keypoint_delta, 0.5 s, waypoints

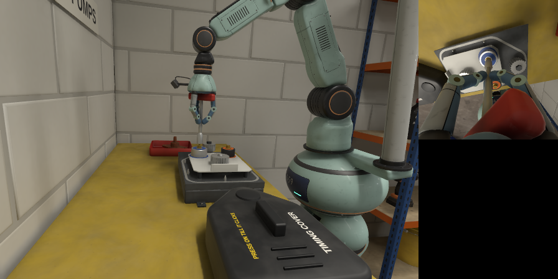R -24 100 791, 0 100 0, 56 0 83, 6, tips 0 -11 145, 9 5 145, -10 5 146. Base. Camera 1161, 1 21 98, 100 -5 0

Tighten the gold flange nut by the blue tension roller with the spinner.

R503499501523501502472501496t498517490i480491486m521486483
